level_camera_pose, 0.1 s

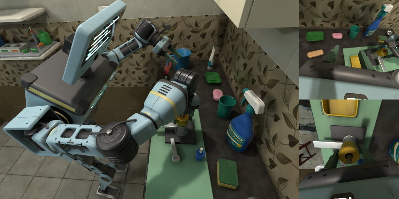R 103 548 471, 0 100 0, 98 0 19, 62. L 107 402 736, 72 61 -32, -41 0 -91, 60. Base. Camera 662, -5 67 74, 100 7 0
R526637368500600500598500519062 L527600434572561468459500409060 B500500500

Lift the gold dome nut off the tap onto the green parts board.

R526637368500600501596501471062
